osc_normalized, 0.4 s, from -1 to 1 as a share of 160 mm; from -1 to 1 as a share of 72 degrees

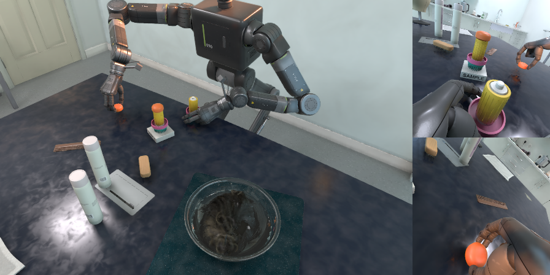R 545 -211 47, 0 0 -100, 97 25 0, 38, tips 15 20 124, 23 73 125, 6 73 125, -10 40 59, -21 40 53. L 347 65 20, 2 -79 -61, -100 0 -3, 87, tips 15 4 124, 24 -97 126, 6 -97 125, -10 -40 66, -21 -39 59. Base. Camera 1103 758 765, -59 -48 -65, -64 77 1

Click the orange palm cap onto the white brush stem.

[-0.325, 0.443, 0.174, -0.002, 0.001, 0.158, 0.51, 0.000, 0.000, 0.000, 0.000, 0.000, 0.000, 0.000, 0.000, 0.000, -0.005, 0.010, -0.012, -0.002, 0.006, -0.009, 0.000, 0.000, 0.000, 0.000, 0.000, 0.000, -0.80, 0.000, 0.000, 0.000, 0.000, 0.000, 0.000, 0.000, 0.000, 0.000, 0.000, 0.000, 0.000, 0.000, 0.000, 0.000, 0.000, 0.000, 0.000]
